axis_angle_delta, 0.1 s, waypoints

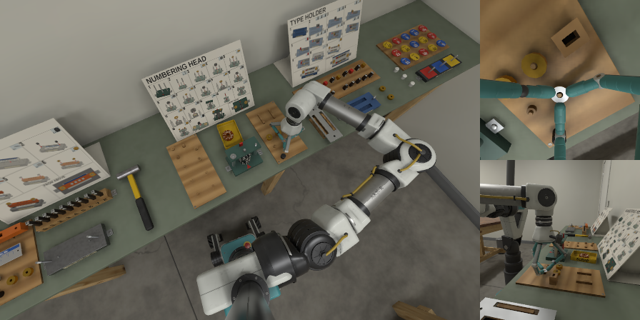R 462 -366 -2, 0 0 -100, -85 -53 0, 16, tips 0 -13 166, 13 8 167, -13 8 167. Camera 141 -30 869, 34 -12 -93, -35 -94 0

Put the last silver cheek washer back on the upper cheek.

position: 0.0 0.1 4.6; gripper: 0.2; thumb: 0.0 0.5 -0.2; index: -0.7 -0.4 -0.4; middle: 0.6 -0.4 -0.3
